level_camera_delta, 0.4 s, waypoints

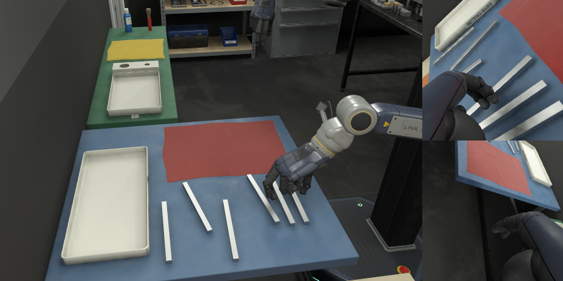R 195 480 1374, 0 100 0, -38 0 -92, 96, tips 15 -12 123, 24 105 124, 6 106 125, -10 40 66, -22 39 60. L 177 603 676, -1 100 0, 99 1 14, 58, tips 15 -10 124, 24 -83 125, 6 -83 125, -10 -40 65, -22 -39 57. Base. Camera 630, 0 56 83, 100 0 0

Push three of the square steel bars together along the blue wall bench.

R500500500t500500500i499500500m499500500r500500500l500500500 L500515500500502499474t500485500i500515500m500514500r500500500l501500503
